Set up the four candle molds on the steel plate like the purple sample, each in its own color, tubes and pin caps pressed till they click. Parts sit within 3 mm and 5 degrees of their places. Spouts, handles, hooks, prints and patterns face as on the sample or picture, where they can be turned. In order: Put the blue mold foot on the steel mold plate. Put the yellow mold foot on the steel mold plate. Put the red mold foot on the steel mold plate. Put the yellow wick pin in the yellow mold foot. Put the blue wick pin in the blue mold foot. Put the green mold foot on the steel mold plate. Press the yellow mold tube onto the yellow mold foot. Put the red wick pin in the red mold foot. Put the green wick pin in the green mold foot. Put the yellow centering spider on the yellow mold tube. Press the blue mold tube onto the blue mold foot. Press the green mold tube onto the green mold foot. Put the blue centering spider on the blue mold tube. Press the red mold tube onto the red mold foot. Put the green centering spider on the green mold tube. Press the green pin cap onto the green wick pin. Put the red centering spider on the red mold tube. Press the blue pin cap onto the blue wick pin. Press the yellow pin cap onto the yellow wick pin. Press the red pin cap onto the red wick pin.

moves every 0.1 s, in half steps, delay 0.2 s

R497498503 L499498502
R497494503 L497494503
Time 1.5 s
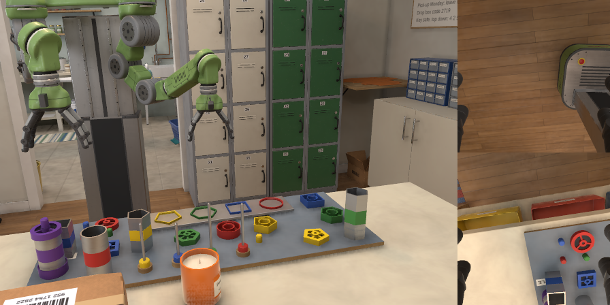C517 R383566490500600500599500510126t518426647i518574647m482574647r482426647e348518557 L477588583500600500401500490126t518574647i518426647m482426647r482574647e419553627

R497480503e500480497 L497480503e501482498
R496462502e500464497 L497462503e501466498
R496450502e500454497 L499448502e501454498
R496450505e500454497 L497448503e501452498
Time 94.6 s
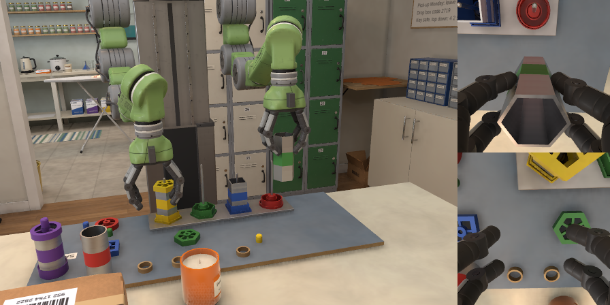C517 R449591450500600501597499524060t519462646i518538647m482538646r482462646e422545520 L524567473501600499597500524029t519522647i518477647m482478646r482522646e509530545

R417544477497502500500e483508496 L381464525e462452523
R444532486 L382474521
R468518494 L388484517
R487510500499500502500 L407498510502498501500
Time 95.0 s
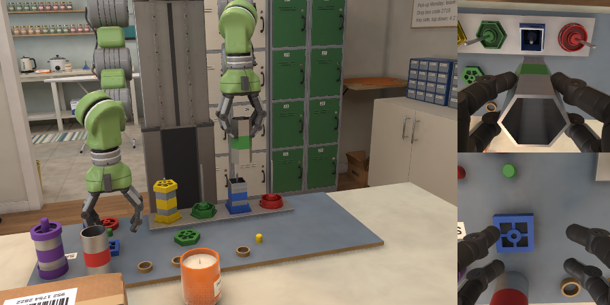C517 R428603442501600501597499524060t519462646i518538647m482538646r482462646e414548518 L499558479500600499597500525029t519522647i518477647m482478646r482522646e501523552

Re500476503 L428514507
L458550503e486538498
Re501504498 L482584503e496556507
L495604503
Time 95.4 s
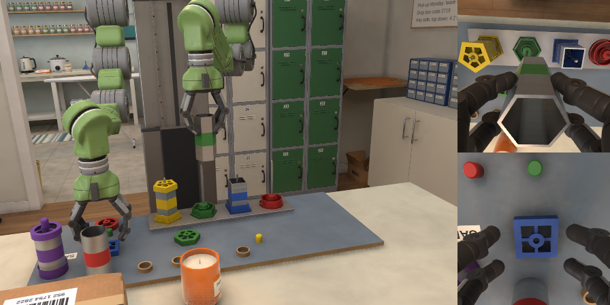C517 R424606441500600500597500523060t519462646i518538647m482538646r482462646e412548518 L478558481501600500597499526029t519522647i518477647m482478646r482522646e494522552

L500606503
L503590503
L503564503
R500498503 L502532504
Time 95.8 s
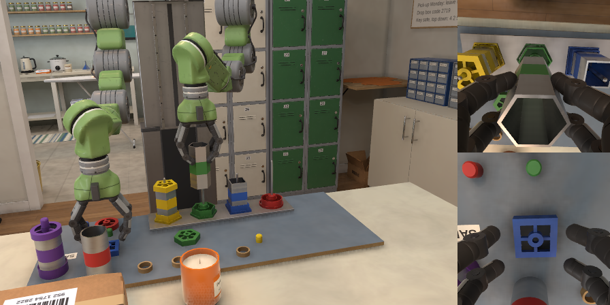C517 R424606441500600500597500523060t519462646i518538647m482538646r482462646e412548518 L475578481500600501597500526029t519522647i518477647m482478646r482522646e494536553

hold
hold
hold
L502498501
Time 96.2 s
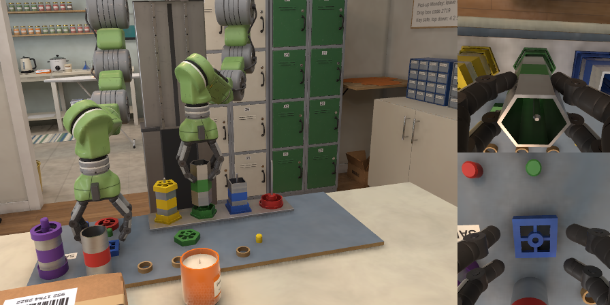C517 R424606441500600500597500523060t519462646i518538647m482538646r482462646e412548518 L476587481500600500597500526029t519522647i518477647m482478646r482522646e494541554

hold
R503498503
R504496501
R504496501
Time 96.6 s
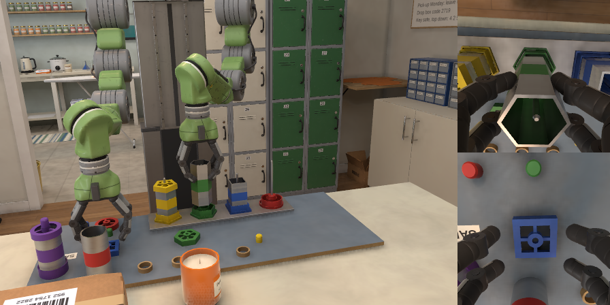C517 R424606441500600500597500523060t519462646i518538647m482538646r482462646e412548518 L476587481500600500597500526029t519522647i518477647m482478646r482522646e494541554

hold
hold
R500500503
R500510503 L503502503t499482493i501525491m501523491r501477491
R500520503 L505506504t499477490i501533485m501531486r501469486
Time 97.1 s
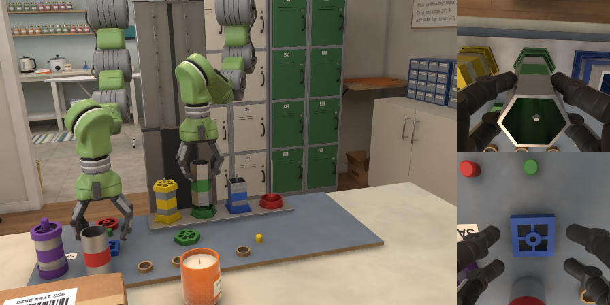C517 R425605441500600500597500523060t519462646i518538647m482538646r482462646e413548517 L476587481500600500597500526029t519522647i518477647m482478646r482522646e494541554

R500526503 L503510503t499476489i501534484m501532485r501469485
R500526503 L502514501t499477490m501532485r501469485
R500522503 L502516501m501532485
R500514503 L502518504m501532485
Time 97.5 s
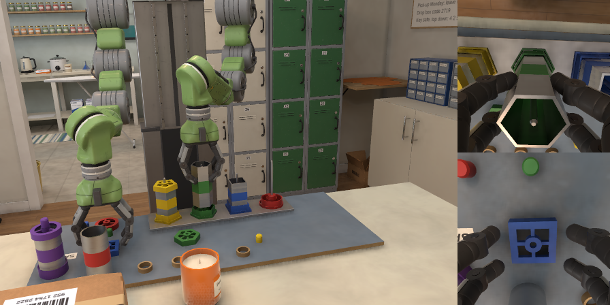C517 R425609441500600500597500523060t519462646i518538647m482538646r482462646e413549518 L476589481500600500597500526028t519521646i518478647m482479646r482521646e494542555

R500506503 L500518503
L500520503
L502520504
L502526507
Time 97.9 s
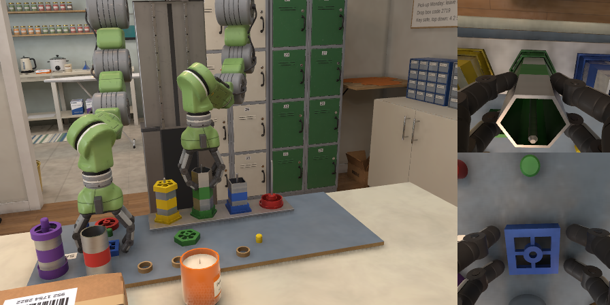C517 R424613441500600500597500523060t519462646i518538647m482538646r482462646e413550518 L476593481500600500597500526028t519521646i518478647m482479646r482520646e494544555

L502532507
L502536507
hold
hold
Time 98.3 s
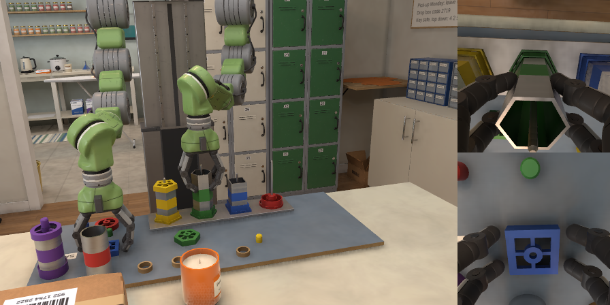C517 R424613442500600500597500523060t519462646i518538647m482538646r482462646e413550518 L476594481500600499597500526027t519521646i518478646m482479646r482520646e494545555

L502524507
L503512505
L503506505
L502500504
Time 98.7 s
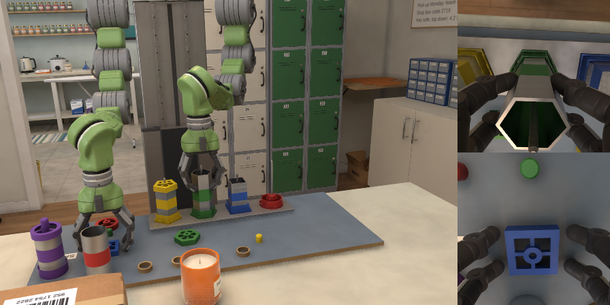C517 R424613442500600500597500523060t519462646i518538647m482538646r482462646e413550517 L476594481500600499597500526027t519521646i518478646m482479646r482521645e494545555

L502498504
hold
hold
hold
